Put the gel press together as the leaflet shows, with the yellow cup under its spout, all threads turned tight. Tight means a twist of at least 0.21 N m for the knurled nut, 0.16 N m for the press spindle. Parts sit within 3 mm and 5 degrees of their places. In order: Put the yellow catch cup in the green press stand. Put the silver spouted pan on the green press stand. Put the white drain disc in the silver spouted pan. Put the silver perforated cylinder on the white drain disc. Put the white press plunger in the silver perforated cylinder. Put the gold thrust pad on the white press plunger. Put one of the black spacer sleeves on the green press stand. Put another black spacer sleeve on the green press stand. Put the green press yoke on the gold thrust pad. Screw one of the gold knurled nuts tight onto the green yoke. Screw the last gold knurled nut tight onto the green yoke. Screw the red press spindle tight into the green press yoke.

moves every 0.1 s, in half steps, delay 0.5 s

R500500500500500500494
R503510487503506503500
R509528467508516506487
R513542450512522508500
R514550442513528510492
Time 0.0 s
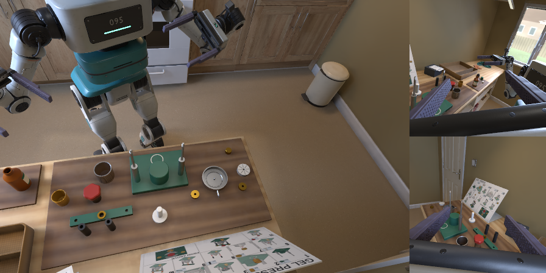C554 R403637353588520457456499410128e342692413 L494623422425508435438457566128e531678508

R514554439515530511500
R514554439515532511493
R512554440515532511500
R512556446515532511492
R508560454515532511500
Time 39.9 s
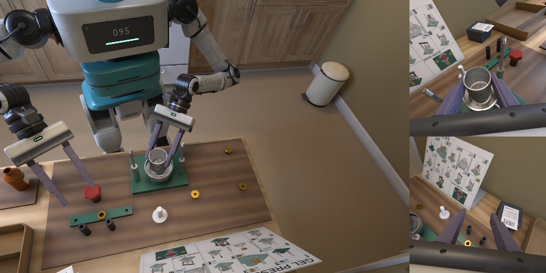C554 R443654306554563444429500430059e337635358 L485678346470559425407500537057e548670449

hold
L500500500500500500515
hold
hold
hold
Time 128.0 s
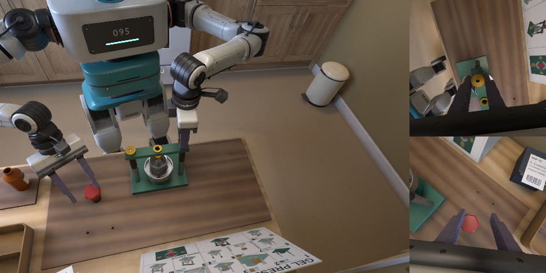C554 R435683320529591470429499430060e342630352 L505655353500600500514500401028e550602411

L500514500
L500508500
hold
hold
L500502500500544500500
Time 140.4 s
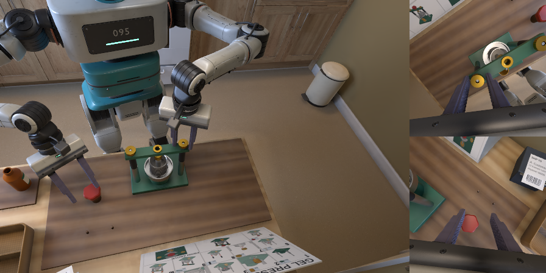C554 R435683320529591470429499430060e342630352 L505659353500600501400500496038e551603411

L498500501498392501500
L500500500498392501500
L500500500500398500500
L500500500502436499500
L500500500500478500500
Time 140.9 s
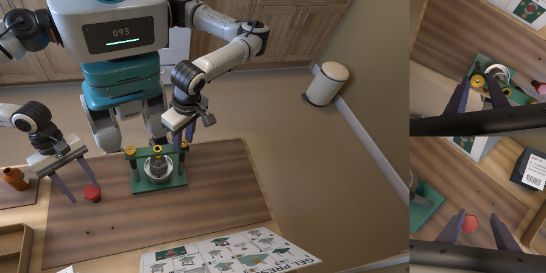C554 R435683320529591470429499430060e342630352 L505660353500600500451500413038e551601411

hold
L500500500500500500486
hold
hold
hold
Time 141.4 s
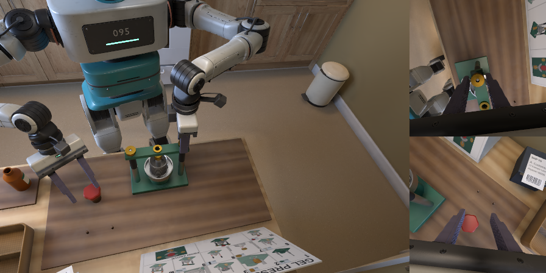C554 R435683320529591470429499430060e342630352 L505659353500600500518500402038e551599412

hold
hold
hold
L500500500500500500495
hold
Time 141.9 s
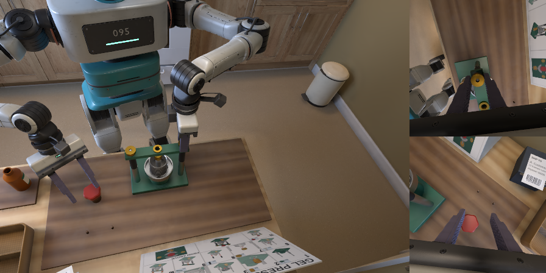C554 R435683320529591470429499430060e342630352 L505660353500600500518500402028e551599412

hold
L500500500500546500500
L500500500500590500500
L502500499500606500500
L502500499500608500500
L502500499500608500500
L500500497500608500500
L500500497500608500500
L500500497500608500500e499500498
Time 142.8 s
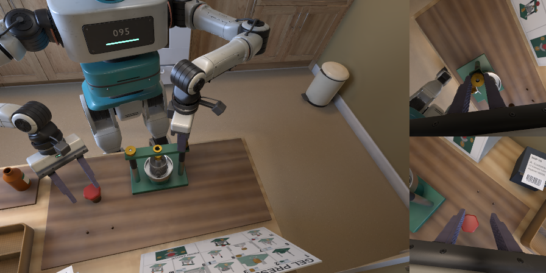C554 R435683320529591470429499430060e342630352 L505660353500600500475500403028e551600412

L500500497500608500500
L499500496500608500500
L499500496500610500500
L497500497498610501500
L497500497498608501500
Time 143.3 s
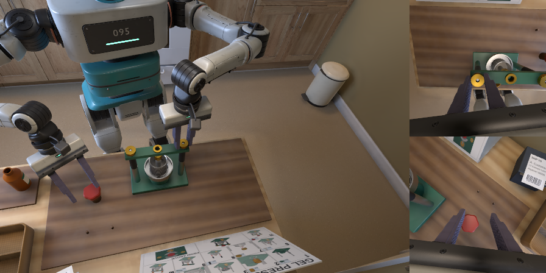C554 R435683320529591470429499430060e342630352 L505660353500600500405500470028e551603411

L497500497498608501500
L496500498498608501500
L496500498500608500500
L496500498500610500500
L496500498500610500500
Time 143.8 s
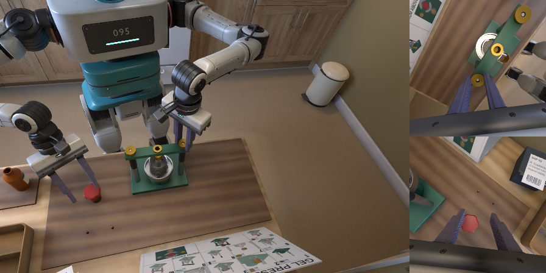C554 R435683320529591470429499430060e342630352 L506660353500600500424500565028e551604411

L494500500500608500500
L494500500501608502500
L496500501501610502500
L496500501501610502500
L496500501500608500500
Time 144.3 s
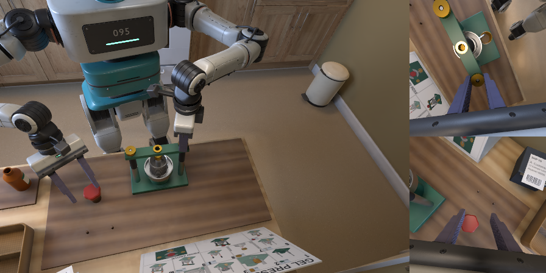C554 R435683320529591470429499430060e342630352 L506660353501600500516500599028e551606411

L496500501500608500500
L497500503500608500500
L498500501500602500510
L498500501502564499500
L498500501502522499500
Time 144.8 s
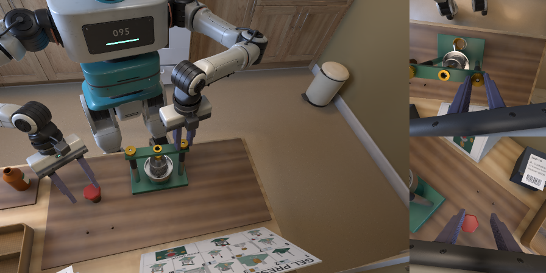C554 R435683320529591470429499430060e342630352 L505660352500600500592500538028e551608410

hold
L498500501500500500500
hold
L503500500500492500500
L500500500500454500500e501494502
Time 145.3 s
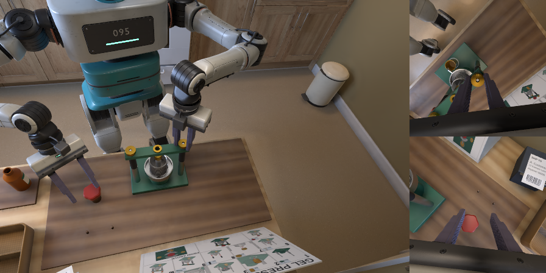C554 R435683320529591470429499430060e342630352 L505660352500600500592500462028e551609410

L500500500500414500500
L500500500500396500500
L500502500501392502500
L500500500498392501500
L500500500498392501500
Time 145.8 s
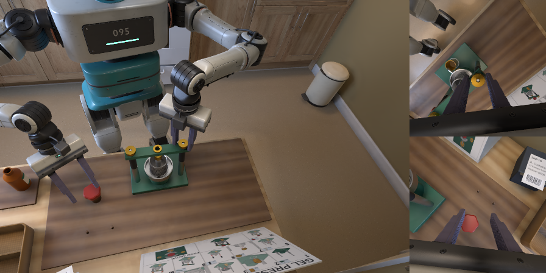C554 R435683320529591470429499430060e342630352 L505660353500600500595500468038e551609410

L500500500500392500500
L500500500500392500500e498486501
L500500500500392500500
L500498500500392500500
L500498500498392501500
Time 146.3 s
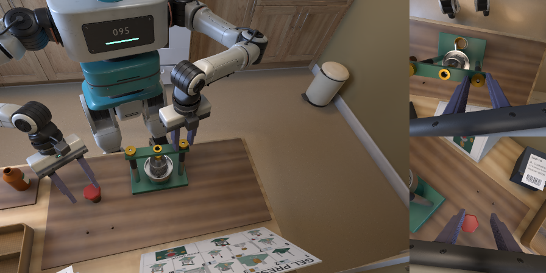C554 R435683320529591470429499430060e342630352 L505660353500600500580500560038e551608410

L500500500498392501500
L500500500500392500500
L500500500500392500500
L500500500500392500500
L500500500500392500500
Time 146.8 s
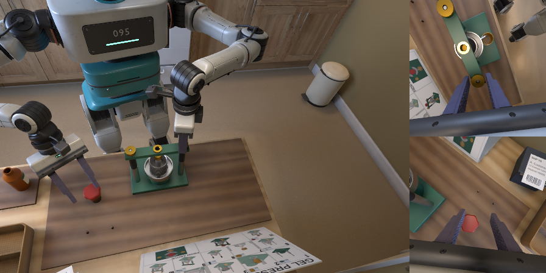C554 R435683320529591470429499430060e342631352 L505660353500600500491500600038e551605411

L500500500500392500500
L500500500498392501500
L500500500498392501500
L500500500500392500500
L500500500500392500500
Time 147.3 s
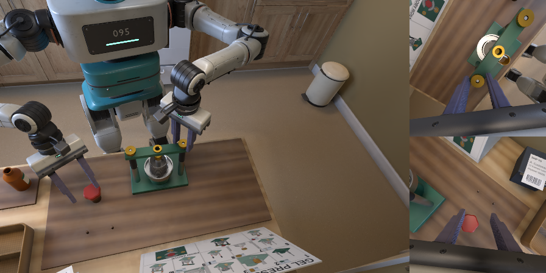C554 R435683320529591470429499430060e342631352 L505660353500600500411500545038e551604411

L500500500500392500500
L500500500500392500500
L500500500500392500500
L500500500500392500500
L500500500500398500500e500486503
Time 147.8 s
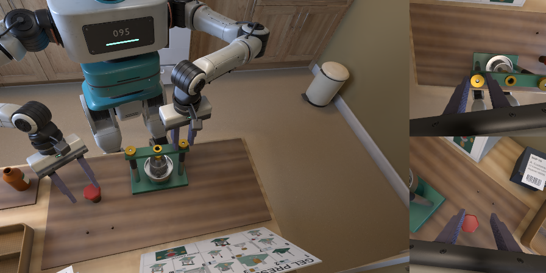C554 R435683320529591470429499430060e342631352 L505660353500600500415500448038e551603411

L500500500500436500500
L500500500500478500500
hold
L500500500500500500486
hold
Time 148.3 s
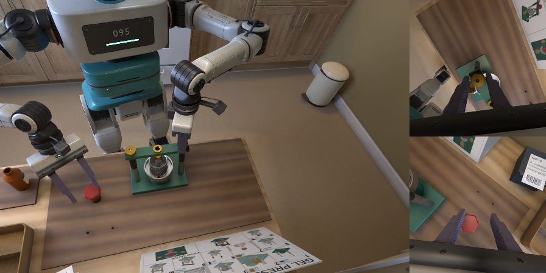C554 R435683320529591470429499430060e342631352 L505660353500600500499500400038e551601412

hold
hold
hold
L500500500500500500494
hold
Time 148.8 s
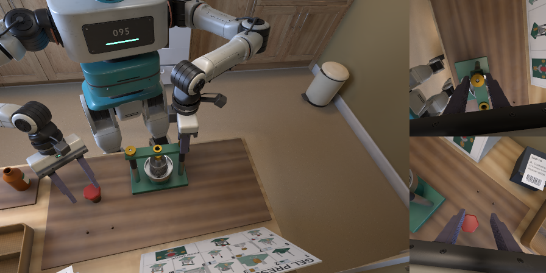C554 R435683320529591470429499430060e342630352 L505660353500600500518500402035e551599412

hold
L500500500500546500500
L500500500500592500500
L500500500500608500500
L500500500500608500500
L499500498500608500500
L499500498500608500500
L499500498500608500500
L499500498500608500500
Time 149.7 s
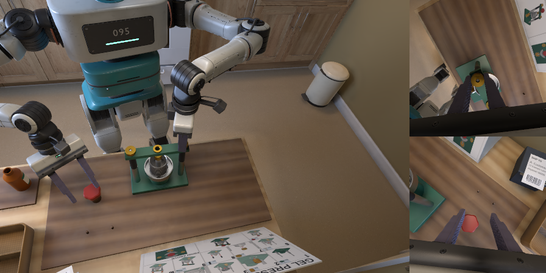C554 R435683320529591470429499430060e342630352 L505660353500600500485500401028e551600412

L499500498500608500500
L499500498500608500500
L497500497500608500500
L497500497500608500500
L497500497500610500500
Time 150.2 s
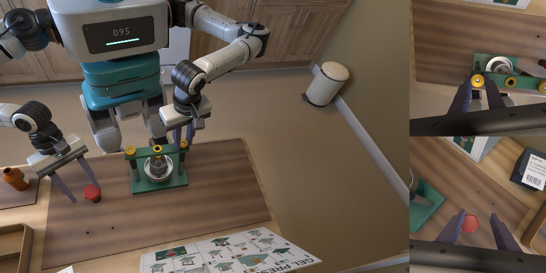C554 R435683320529591470429499430060e342630352 L505660353500600500408500461028e551603411

L497500497500610500500
L496500498500608500500
L496500498500608500500e500500500
L496500498500608500500
L496500498500608500500
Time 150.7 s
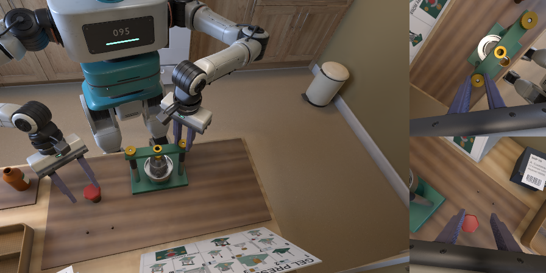C554 R435683320529591470429499430060e342630352 L505660353500600500418500557028e551605411

L496500498500610500500
L497500500500610500500
L497500500500608500500
L497500500500608500500
L497500500500610500500
